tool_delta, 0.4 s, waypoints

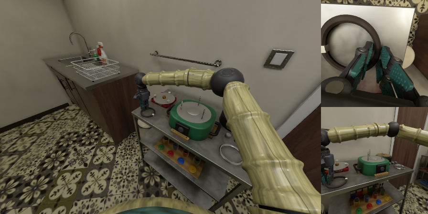R -124 505 671, 0 100 0, -60 0 80, 19. Camera 530, 0 60 80, 100 0 0

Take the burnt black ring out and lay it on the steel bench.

R500500503500500500481
